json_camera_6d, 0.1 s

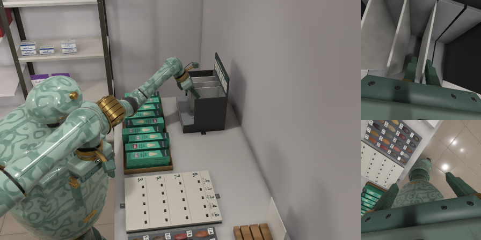R -224 177 989, -1 80 60, -54 50 -68, 110. L 83 -128 1859, 56 61 56, 15 59 -79, 20. Base. Camera 1140, 1 -80 -60
{"right": {"position": [-0.224, 0.177, 0.989], "rotation": [0.839, 0.333, -0.430, -0.544, 0.495, -0.677], "gripper": 0.110}, "left": {"position": [0.083, -0.128, 1.859], "rotation": [0.813, -0.529, -0.241, 0.148, 0.589, -0.795], "gripper": 0.020}, "base": [0.000, 0.000, 0.000]}

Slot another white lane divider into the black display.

{"right": {"position": [-0.224, 0.177, 0.989], "rotation": [0.839, 0.333, -0.430, -0.544, 0.495, -0.677], "gripper": 0.110}, "left": {"position": [0.083, -0.128, 1.859], "rotation": [0.814, -0.528, -0.242, 0.145, 0.589, -0.795], "gripper": 0.020}, "base": [0.000, 0.000, 0.000]}
